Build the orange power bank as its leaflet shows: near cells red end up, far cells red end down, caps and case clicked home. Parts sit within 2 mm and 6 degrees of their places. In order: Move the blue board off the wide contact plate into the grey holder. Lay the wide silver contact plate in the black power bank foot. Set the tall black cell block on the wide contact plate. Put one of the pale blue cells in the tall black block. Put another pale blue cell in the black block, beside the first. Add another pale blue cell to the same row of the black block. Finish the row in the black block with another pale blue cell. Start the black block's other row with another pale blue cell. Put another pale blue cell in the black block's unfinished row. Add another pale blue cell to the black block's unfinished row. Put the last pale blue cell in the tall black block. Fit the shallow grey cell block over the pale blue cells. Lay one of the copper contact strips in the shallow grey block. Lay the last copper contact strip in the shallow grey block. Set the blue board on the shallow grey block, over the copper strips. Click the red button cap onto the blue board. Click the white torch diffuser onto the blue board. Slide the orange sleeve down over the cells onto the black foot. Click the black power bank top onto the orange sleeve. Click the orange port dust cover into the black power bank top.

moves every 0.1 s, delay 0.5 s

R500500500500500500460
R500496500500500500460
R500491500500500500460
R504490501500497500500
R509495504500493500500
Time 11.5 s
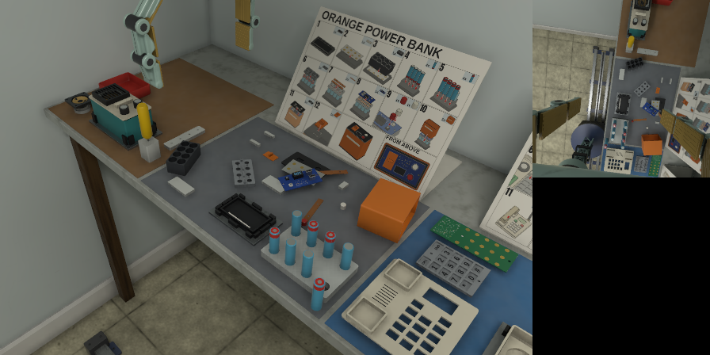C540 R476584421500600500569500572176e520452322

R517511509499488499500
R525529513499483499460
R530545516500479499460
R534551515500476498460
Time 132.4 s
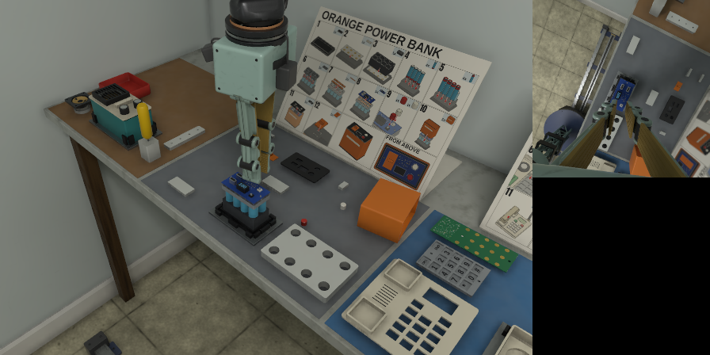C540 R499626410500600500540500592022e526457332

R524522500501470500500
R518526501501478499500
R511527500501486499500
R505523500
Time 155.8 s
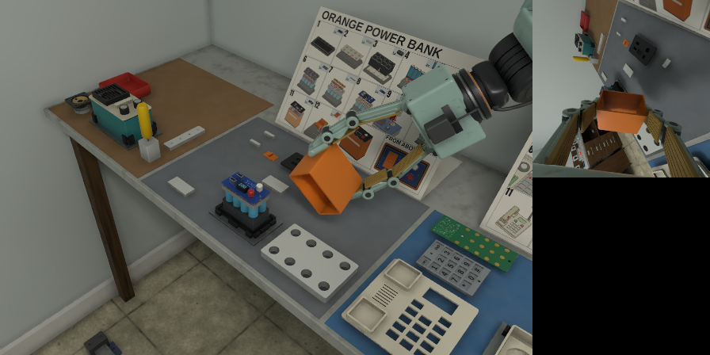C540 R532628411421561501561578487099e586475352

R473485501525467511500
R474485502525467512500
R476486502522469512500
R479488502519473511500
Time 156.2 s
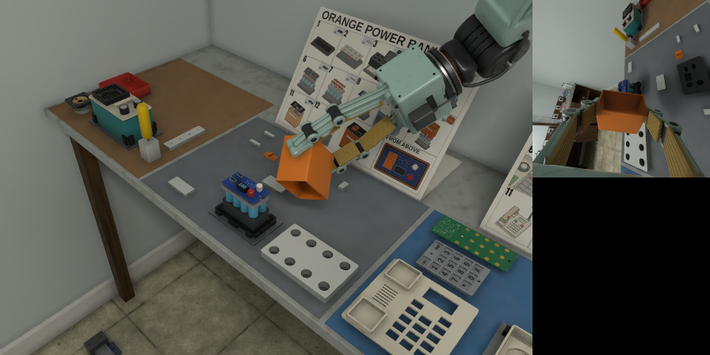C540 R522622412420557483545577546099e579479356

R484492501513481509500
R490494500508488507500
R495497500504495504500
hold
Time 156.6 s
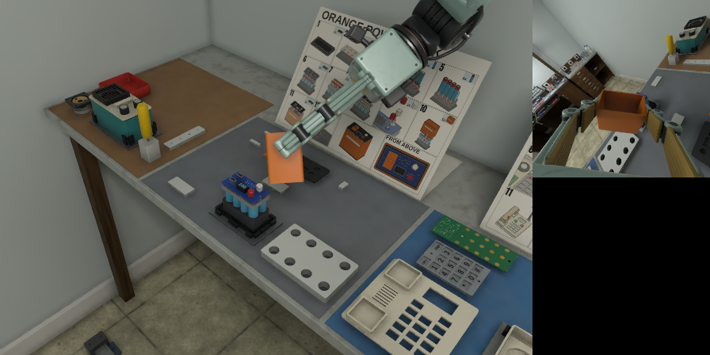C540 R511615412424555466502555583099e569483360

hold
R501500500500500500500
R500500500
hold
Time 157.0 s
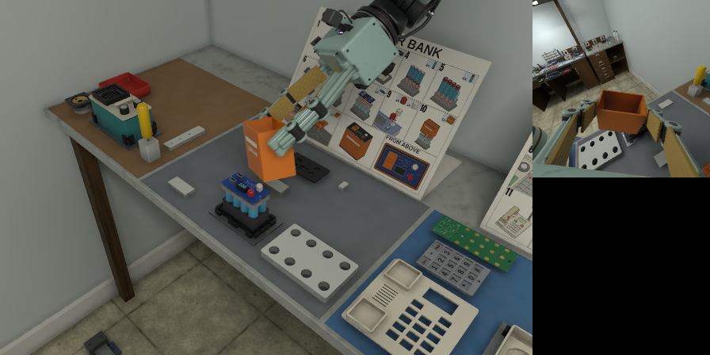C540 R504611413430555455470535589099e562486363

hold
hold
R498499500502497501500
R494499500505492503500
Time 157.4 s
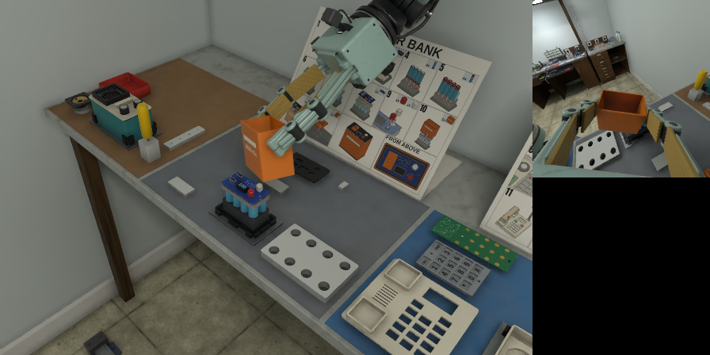C540 R504611413430555455468533589099e562486363

R488498501510484506500
R484498501513479509500
R482501501514477510500
R483507501512479510500
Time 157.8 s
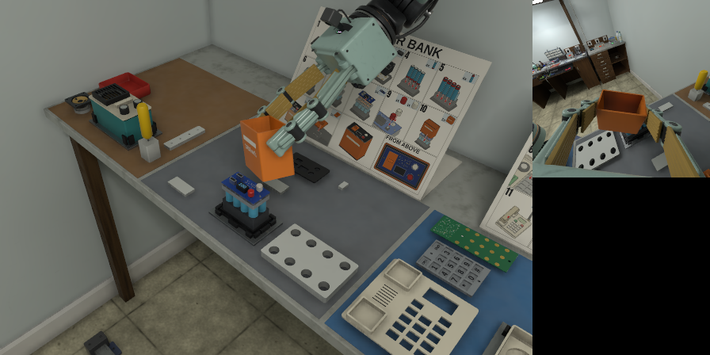C540 R504611413430555454468533589099e562486363

R488515501509485507500
R493521500505491505500
R497519500
R499515500
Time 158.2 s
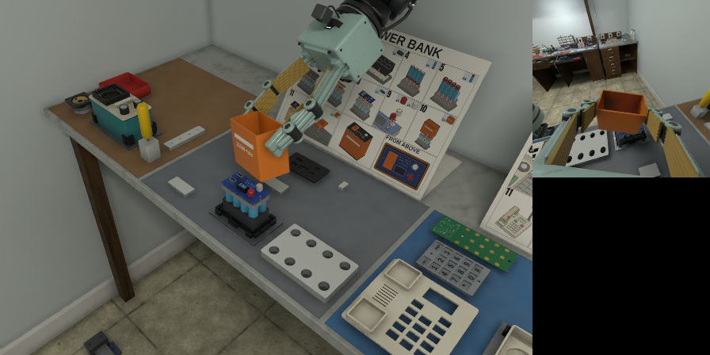C540 R500610413436556448448518584099e556489365

R500508500
hold
hold
R500499499
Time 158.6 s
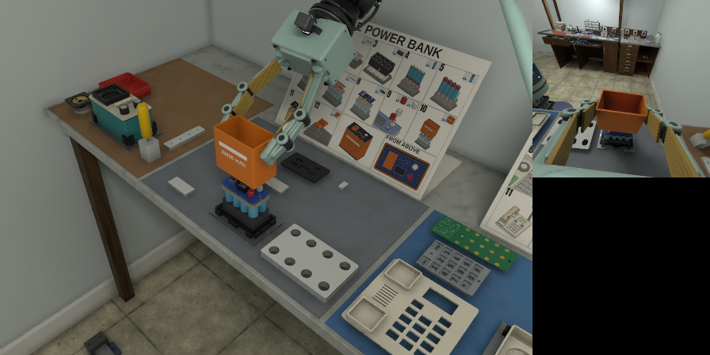C540 R494615414443558441428501570099e549496369

hold
hold
hold
R500504500
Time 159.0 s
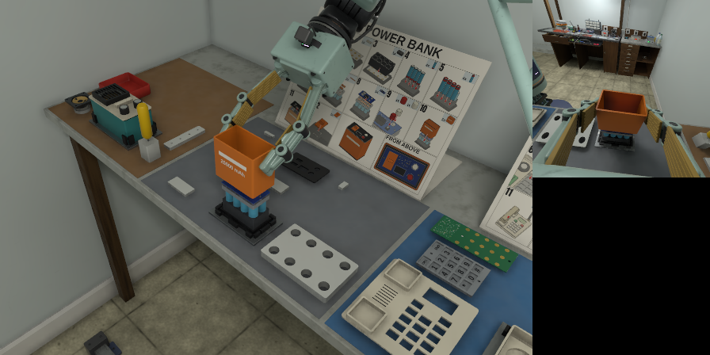C540 R494620414443557441429500570099e549499371

R500511500
R500521500
R500529500
R500535501
R500534501501500500500
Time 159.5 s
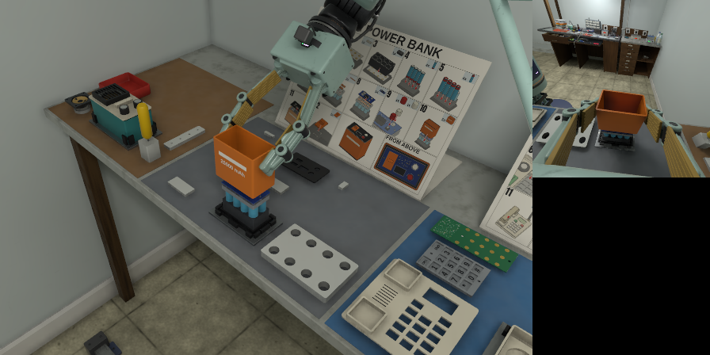C540 R494620414443558441429500570099e549498370

R500528500
R500521499
R501514500
R501508500
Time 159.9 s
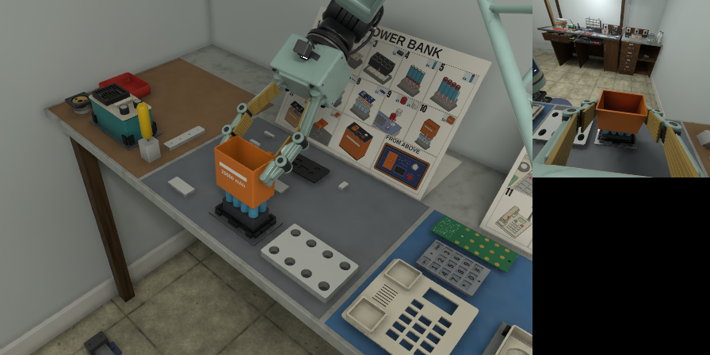C540 R494627413443557441428500570099e549503373

R500505500
R500505500
R500506500
R500506500
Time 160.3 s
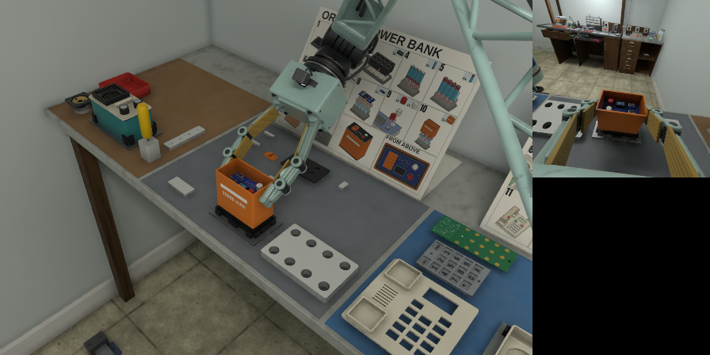C540 R494639414443557441428500570099e549511377

R500507500
R500509500
hold
hold
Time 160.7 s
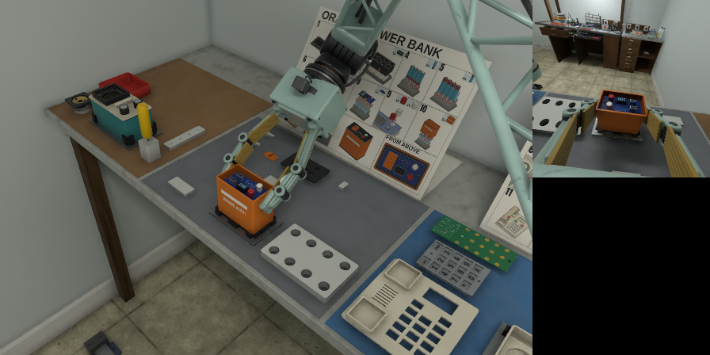C540 R494642414443558442428500570099e549512378

R500504500
R500500500
hold
R501500500501500499513
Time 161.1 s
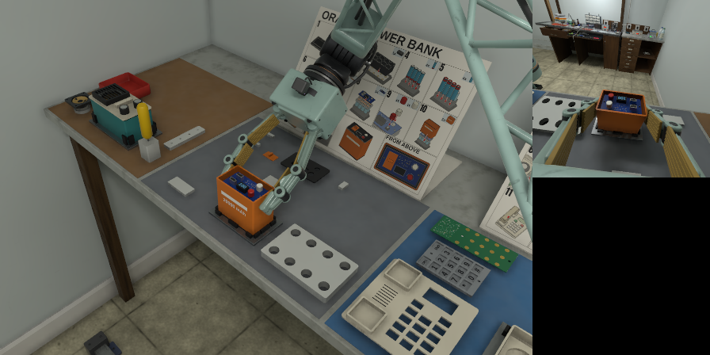C540 R494643414443557441428500570099e549514378

R501500500
hold
hold
R500500500500500500500
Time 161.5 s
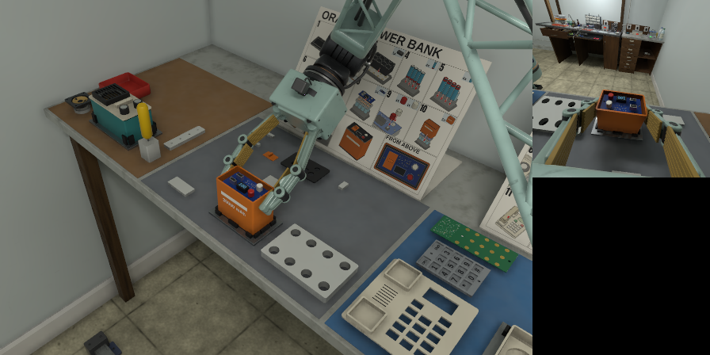C540 R494643414443557441428500570099e549513378

hold
R500500500
hold
hold
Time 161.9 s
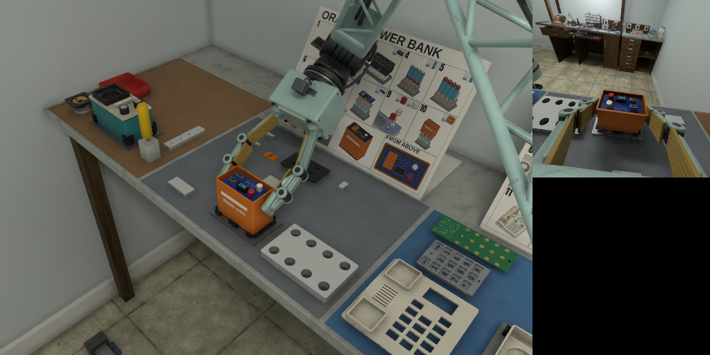C540 R494643414443558441428500570112e549513378

hold
R500493500
R500484500
R500471500
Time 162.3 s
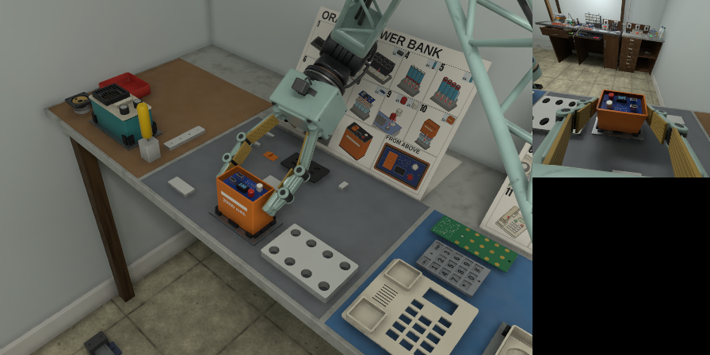C540 R494643414443558441428500570112e549513378

R501463502501500498500
R506466508504500494500
R513476516509500489500
R522497526514500483500
R528514535519500477500
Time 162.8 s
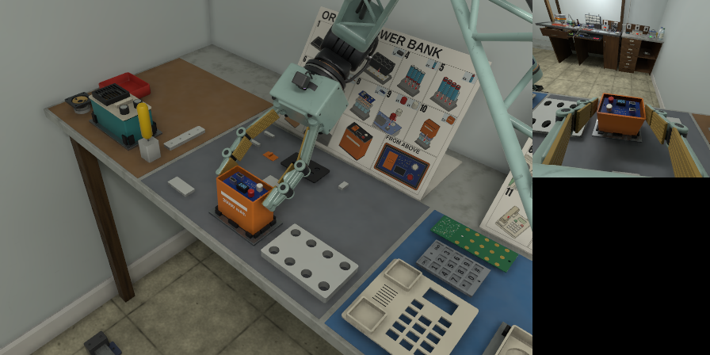C540 R494639414443558442428500570112e549511377

R533526542523500475500
R535530545525499474500
R537531546526498476500
R534531545526498478500
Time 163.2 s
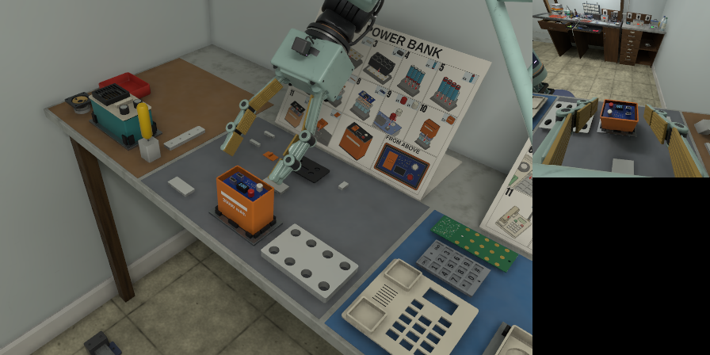C540 R498627418449568447429502570112e549498371

R530527539523497482500
R523522531519497486500
R515516519513498490500
R508509510508499494500
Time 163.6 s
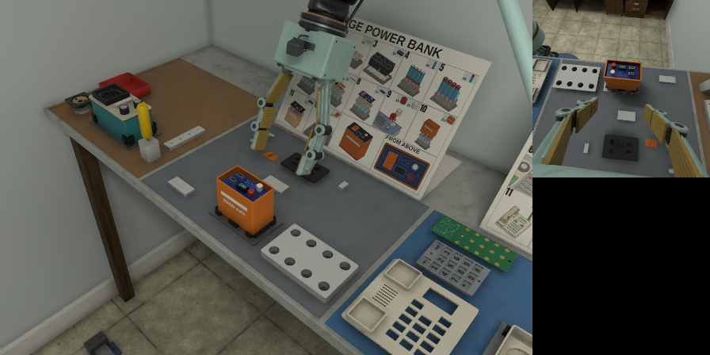C540 R512637435476593471430504571112e545490365

R503504504
hold
hold
hold
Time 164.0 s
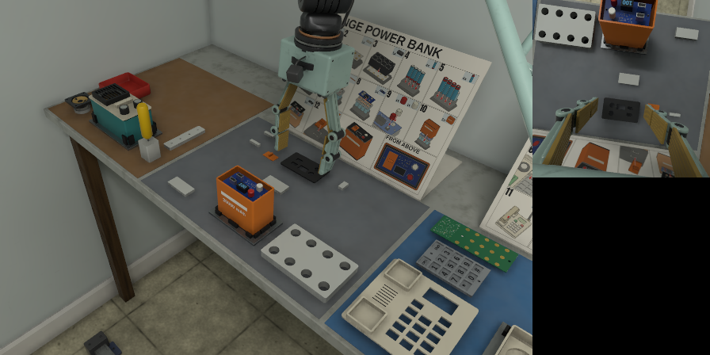C540 R523648449496600495428501569112e541489364

hold
R500501500
hold
hold
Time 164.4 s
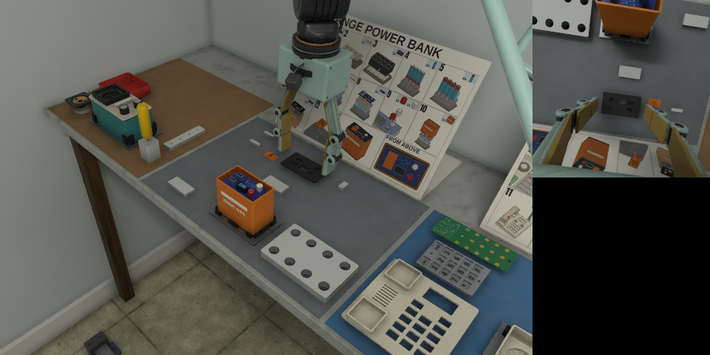C540 R525649451500600499428500569112e539488363

R500504500
R500507500
R500511500
R500511500
R500509500
R500505500
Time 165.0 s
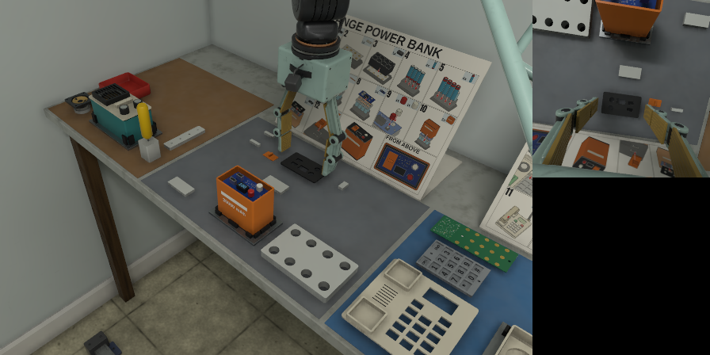C540 R525650451500600500428500569112e539488363

R500502499
R500501499501500500475
hold
R500500500500500500500
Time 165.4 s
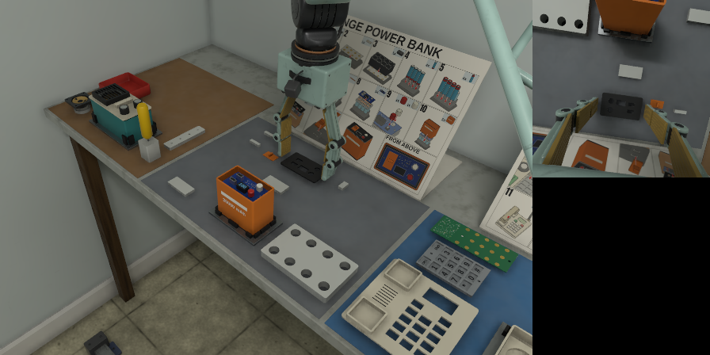C540 R525653451500600500428500569112e539490364

R500500501
hold
hold
R500495500
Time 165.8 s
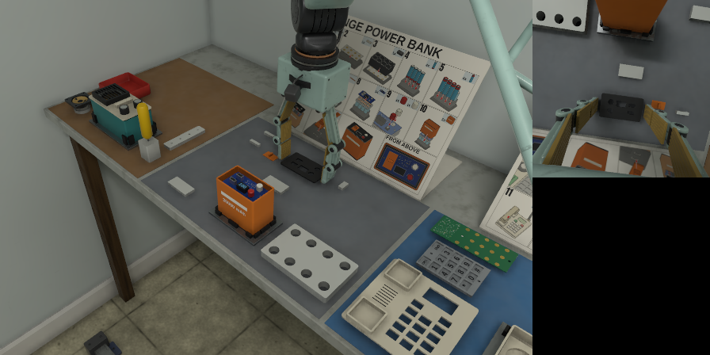C540 R525655451500600500428500569111e539491365

R499488498
R495479493
R489473487
R481470477
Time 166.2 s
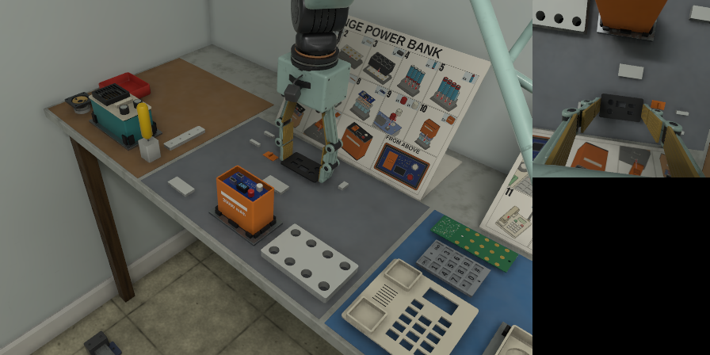C540 R525655451500600500428500569099e539491365

R473471467
R468473461
R466474458
R466475457
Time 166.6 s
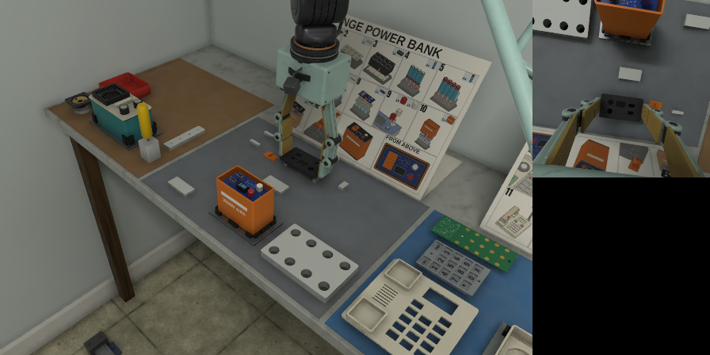C540 R523649449500600501428499569099e538488362

R466475457
R467478460
R470484464497501500500
R478495473
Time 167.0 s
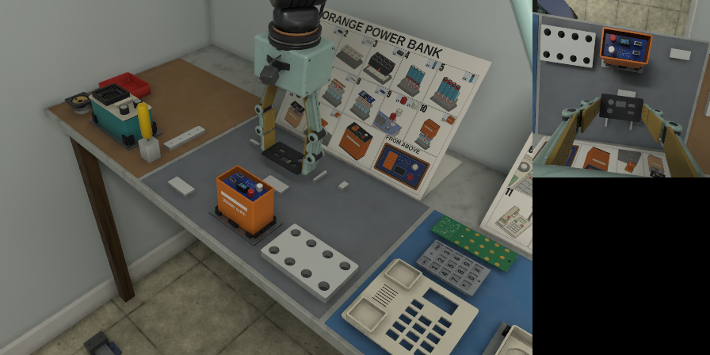C540 R512637436500600502428499569099e533474351

R485504482
R493510491
R497511497499500501500
R500507500
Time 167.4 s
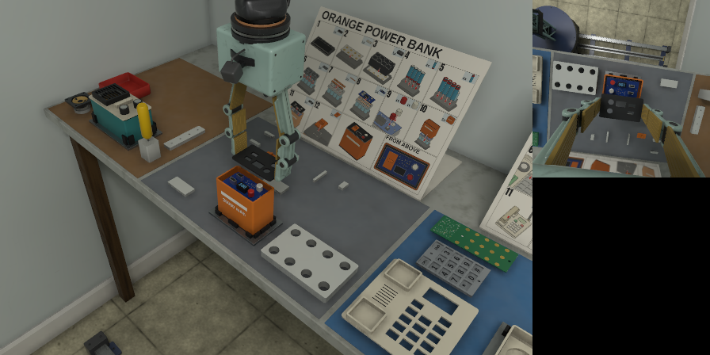C540 R498627418501600502428499569099e525462337

hold
hold
hold
hold
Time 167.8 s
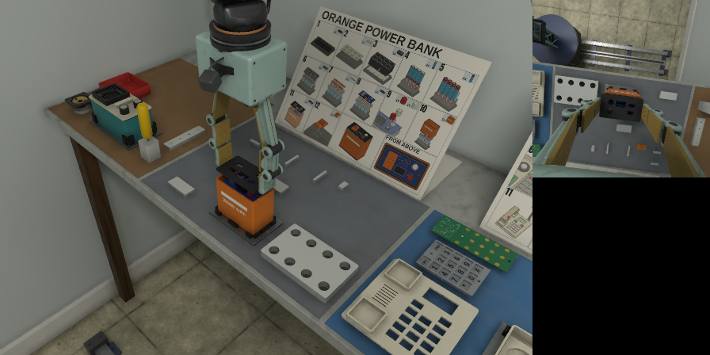C540 R492629412501600500428501570099e521460334

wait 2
R500503500
R500506500501501500500
R500507500
R500505500
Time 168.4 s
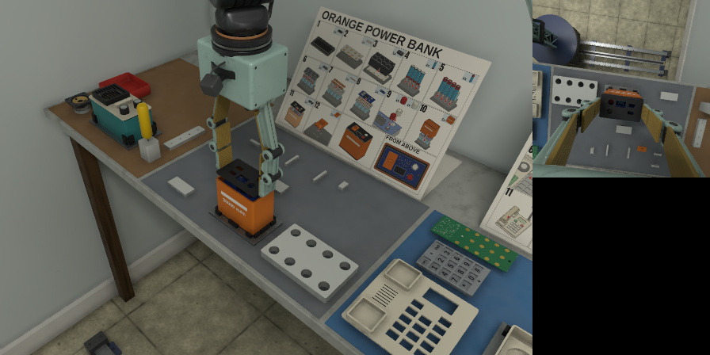C540 R492630412500600500428500570099e521461334

R500503500
R499503500
R500505499
R500507500
R500509500
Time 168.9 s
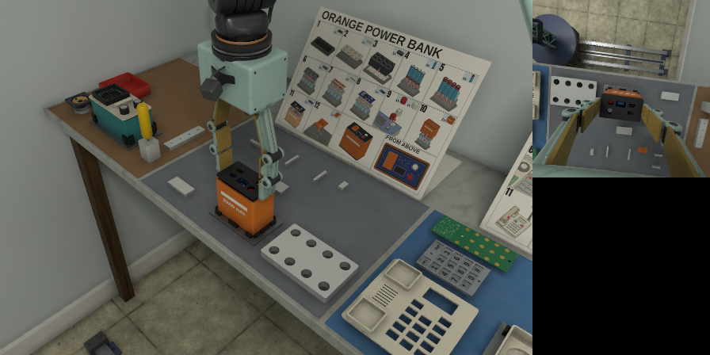C540 R492632412500600501429500570099e521462335

R500511500
hold
hold
R500512500
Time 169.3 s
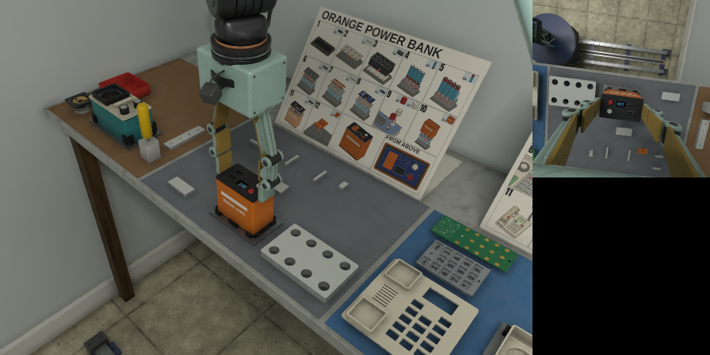C540 R492633412500600501429500570099e520463336

R500514500
hold
hold
R500507500
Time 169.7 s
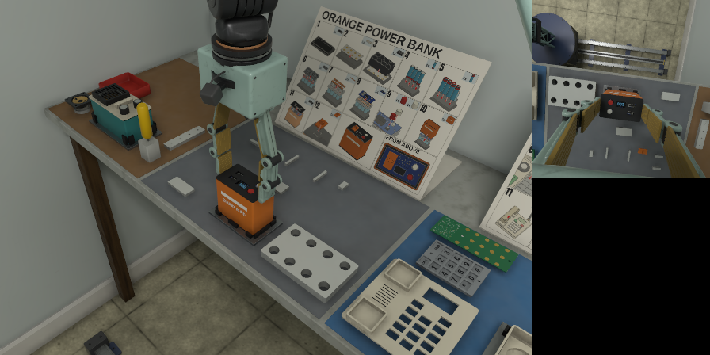C540 R492634412500600501429499570099e520463336

R500501500
R500500500
R500500500500500500510
hold
hold
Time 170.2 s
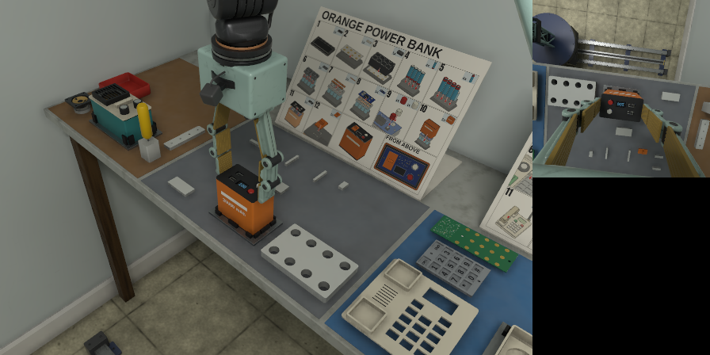C540 R492634412500600501429499570099e520463336

hold
hold
hold
R500493500
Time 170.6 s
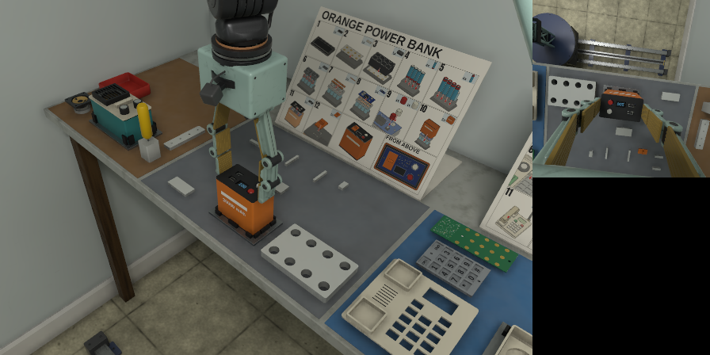C540 R492634412500600501429499570104e521463336

R501486501
R502479505
R503480511500500500460
R505490524500500499460
R508503535499500499460
R511518546499501499460
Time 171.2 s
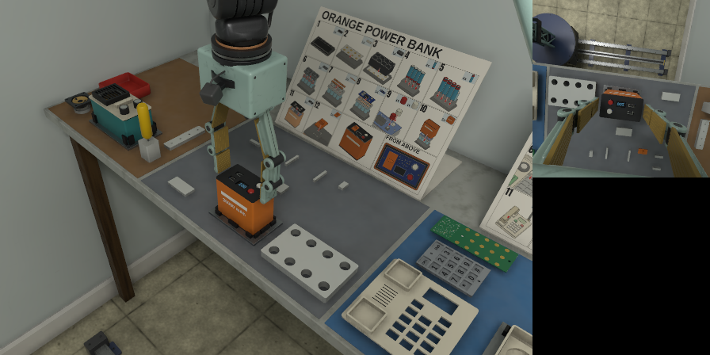C540 R492633412500600501429499570109e521462335

R513526551501501500460
R513530554502501500460
R514530554502501499460
R513530554502501499465
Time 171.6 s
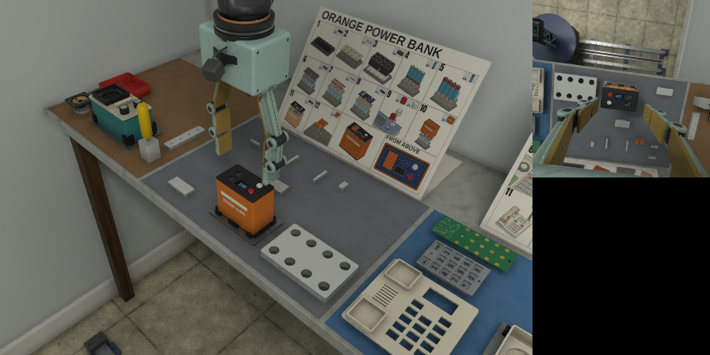C540 R493625416500600501429499570106e523460334

R513530552503501499500
R512527545
R509522534
R505516522
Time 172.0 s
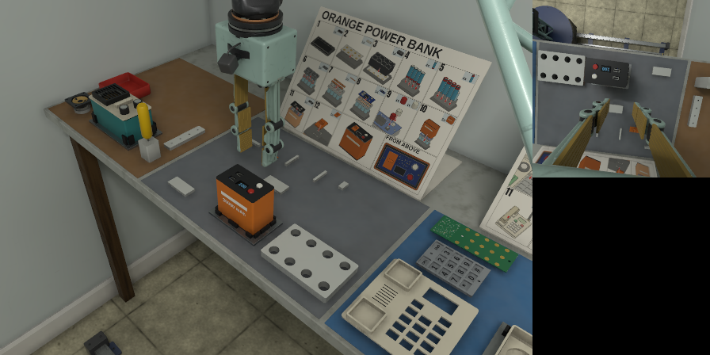C540 R498634436501600499429501571050e524475349

R503511512503501500500
hold
hold
hold
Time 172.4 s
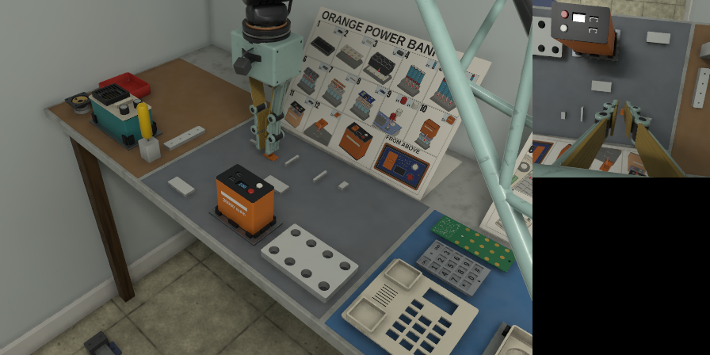C540 R504645457502600498430503572015e526494364

hold
hold
hold
hold
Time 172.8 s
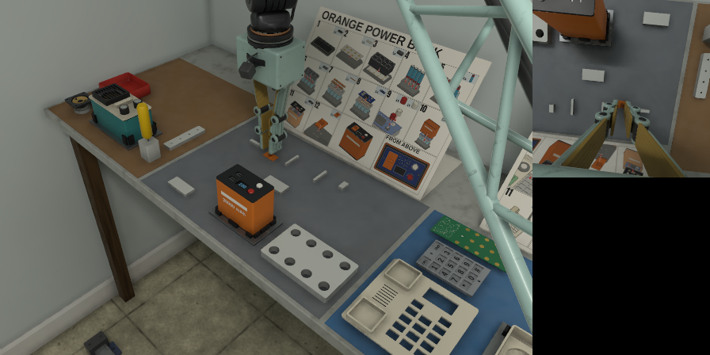C540 R505650463502600500431502572015e527500368

R500504500500499501500
R500507501499499502500
R501511501
R501512500499500501500
R500509500
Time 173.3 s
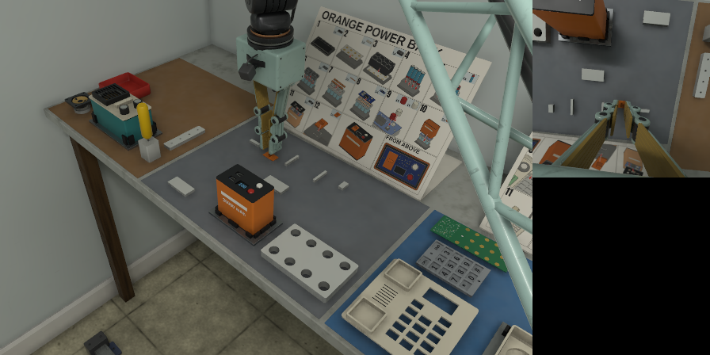C540 R505650463502600501431501572015e527499367

R500505501
hold
hold
R500500500500500500492
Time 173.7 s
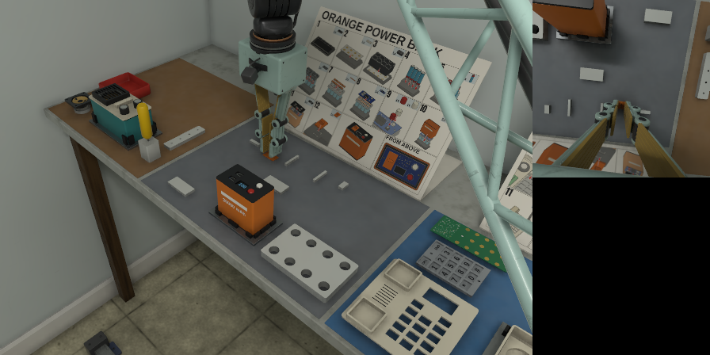C540 R506653463501600500430500572015e527501369

R500500500500500500492
R500500500500500500493
R500500500500500500494
hold
hold
